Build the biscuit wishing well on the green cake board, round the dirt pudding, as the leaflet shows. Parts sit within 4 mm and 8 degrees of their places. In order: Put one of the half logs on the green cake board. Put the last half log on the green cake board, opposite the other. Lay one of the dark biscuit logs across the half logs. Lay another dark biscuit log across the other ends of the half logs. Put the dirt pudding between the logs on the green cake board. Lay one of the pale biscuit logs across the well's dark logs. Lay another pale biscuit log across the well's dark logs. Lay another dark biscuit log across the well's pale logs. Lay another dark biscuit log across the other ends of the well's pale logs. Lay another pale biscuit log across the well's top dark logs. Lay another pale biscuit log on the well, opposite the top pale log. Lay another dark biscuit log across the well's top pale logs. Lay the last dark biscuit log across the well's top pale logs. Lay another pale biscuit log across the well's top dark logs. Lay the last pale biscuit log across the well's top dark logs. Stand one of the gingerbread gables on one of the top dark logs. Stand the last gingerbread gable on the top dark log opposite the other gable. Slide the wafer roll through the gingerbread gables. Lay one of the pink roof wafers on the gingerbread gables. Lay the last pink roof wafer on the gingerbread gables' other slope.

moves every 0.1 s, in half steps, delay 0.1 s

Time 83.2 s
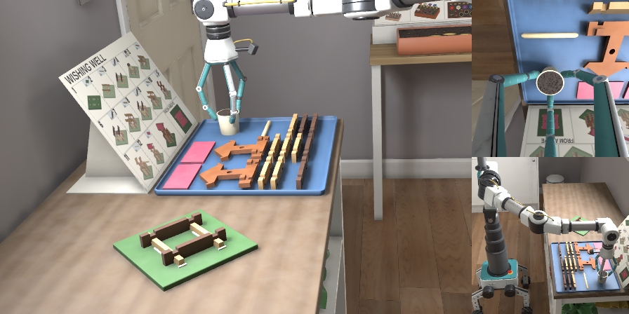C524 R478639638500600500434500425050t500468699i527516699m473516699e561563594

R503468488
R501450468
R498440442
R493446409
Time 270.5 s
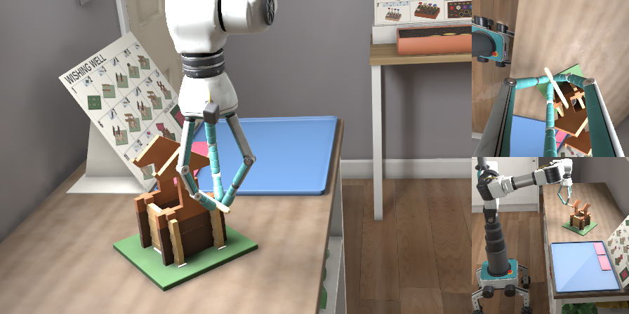C524 R482615469499600502408499539009t500490699i512507700m491504699e529521544

R481498528
R481500531503500502500e503502511
R484502526507500504500e504494505
R491504515509500508500
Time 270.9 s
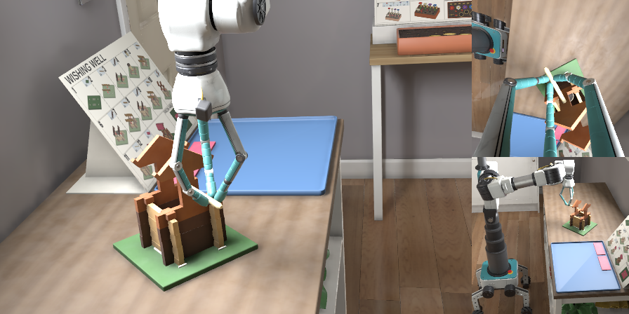C524 R479615474499600503408498538009t500490699i512507700m491504699e530522546

R495506504513500510500
R501508498516500512500
R502508497516500512500
R502506497515500509500
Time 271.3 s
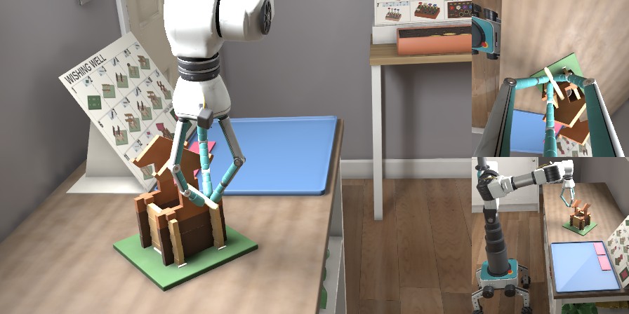C524 R477616476493599510408490538009t500490699i512507700m491504699e530520544

R502504497512500507500i497497499m502501500
Rt500501500i499499500m501500500
Rt500499500i501500500m499500500
Rt500498500i501501500m499501500
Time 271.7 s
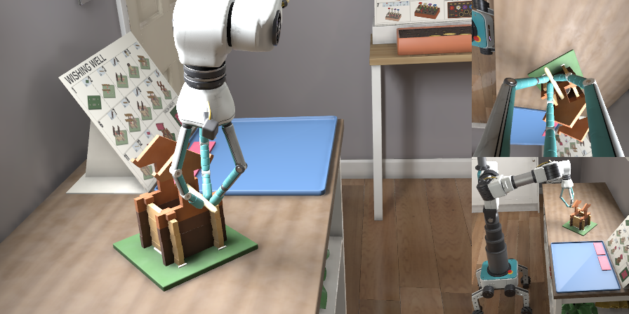C524 R477617476489598516409484537010t500490699i512507700m491504699e529519541

Rt500498500i501501500m498501500
Rt500497500i502501500m497502500
Rt500494500i504502499m495503500
Ri502501499m496503500
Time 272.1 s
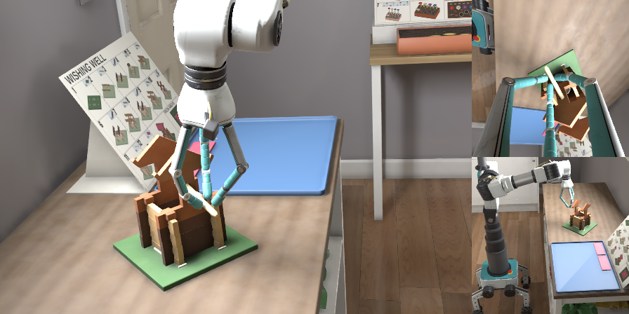C524 R477617476489598516409484537016t500486699i514509700m488506699e529519541

Rm497503500
hold
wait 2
R507500493t500499500
R512502484
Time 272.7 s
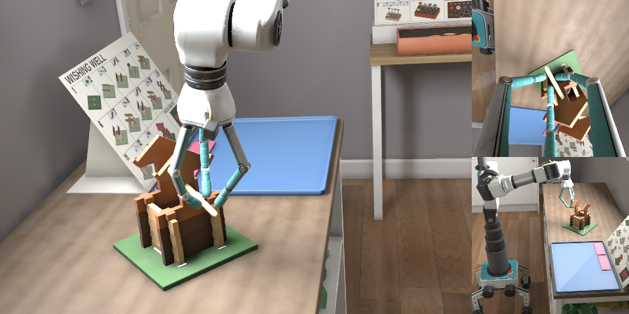C524 R477617476489598516409484537023t500482699i516510699m484509699e529519541

R516504477501506503500
R516504474502512508500
R514506478504520512500
R510504483505524515500
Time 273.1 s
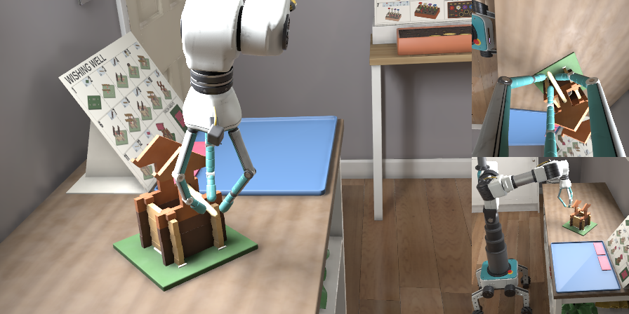C524 R479618473488598517410482541024t500481699i516510699m484509699e529519539

R508504486507528516500
R507504488507530519500e498488466
R506504487507532519500e498488461
R506504487507532519500
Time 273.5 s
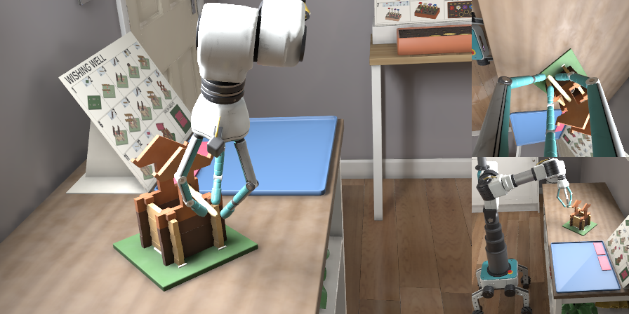C524 R480619472482596523420472553024t500481699i516510699m484509699e528517534

R505506489506534520500
R505506489506534520500
R505506489506534520500
R504504490507532519500
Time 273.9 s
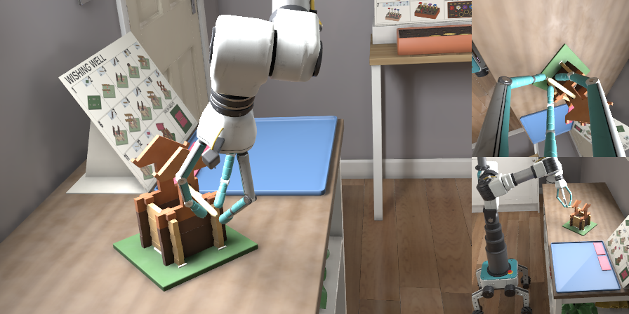C524 R480620471477592530435462566024t500481699i516510699m484509699e528516527

R502502492507524516500
R501502494505516510500
R502500497503508507500
R502500497501504503500
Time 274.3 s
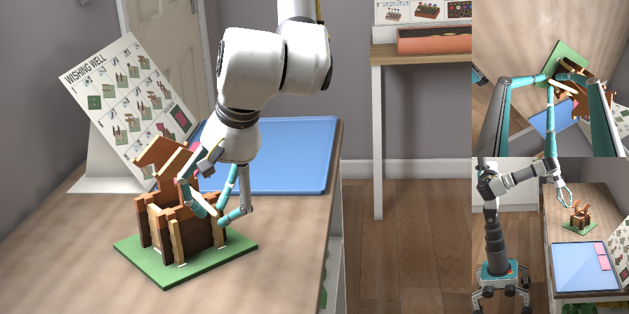C524 R480621470474589536447455572024t500481699i516510699m484509699e527516521

hold
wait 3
R503500499
R503502499t500502500i498499500m502499500
Rt500504500i496497500m504498500
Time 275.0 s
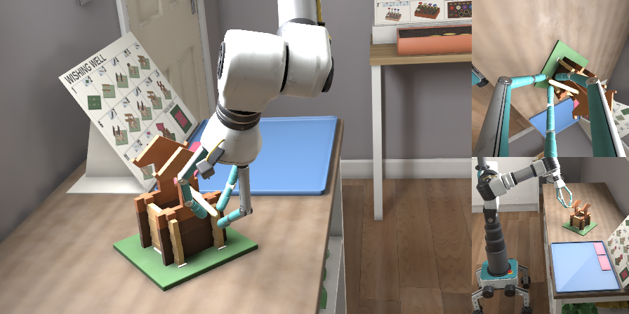C524 R480621470474589537449455573024t500481699i516510699m484509699e527516521

hold
Rt500504500i496497500m504498500
Rt500504500i496498500m503498500
Rt500500501i499500500m499500500
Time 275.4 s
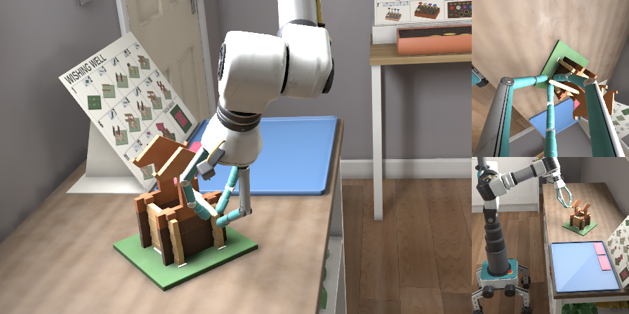C524 R480621470474589537449455573016t500485699i512507699m488507699e527516521

Rt500501500i497499499m503498499
Rt500501499
Rt500503499i496498499m504498499
hold
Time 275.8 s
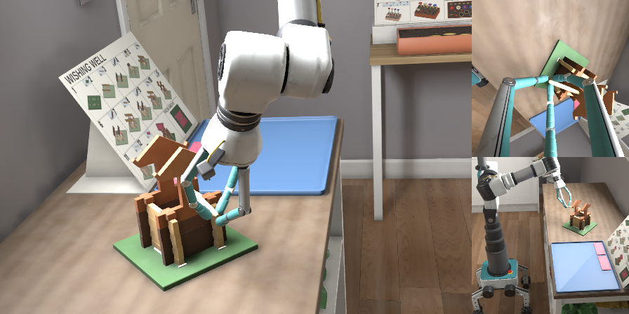C524 R480621470474589537449455573010t500488699i510505699m490505699e527516521

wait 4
R503492499
R504488498
R502478501
R498474503m504499499
